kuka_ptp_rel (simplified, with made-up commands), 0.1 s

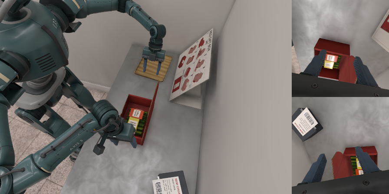R joints 75 50 -70 110 72 -93 -37, 485 -215 997, 25 1 -97, -97 -5 -25, 64. L joints 72 55 -76 98 94 -78 -49, 474 220 942, 0 -33 -94, 100 2 0, 60. Torso joints 418. Base. Camera 595 -441 1658, -12 56 -82, 96 27 5

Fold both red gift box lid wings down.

L: PTP_REL {A1 -1.08, A2 -0.68, A3 2.30, A4 -4.39, A5 4.94, A6 0.59, A7 -4.79}
